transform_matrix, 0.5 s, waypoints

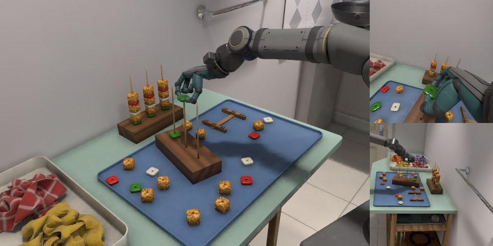R 533 261 186, -3 54 -84, 100 6 0, 13, tips 14 21 90, 14 56 92, 6 38 53. Base. Camera -141 634 578, 75 -42 -51, -51 -86 -5
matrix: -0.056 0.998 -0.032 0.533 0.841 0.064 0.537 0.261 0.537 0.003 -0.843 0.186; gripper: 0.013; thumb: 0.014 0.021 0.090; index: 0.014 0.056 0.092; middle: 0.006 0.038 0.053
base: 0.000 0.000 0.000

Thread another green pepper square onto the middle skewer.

matrix: -0.046 0.998 -0.045 0.532 0.706 0.064 0.705 0.263 0.706 0.001 -0.708 0.185; gripper: 0.000; thumb: 0.015 0.033 0.086; index: 0.016 0.043 0.086; middle: 0.006 0.037 0.053
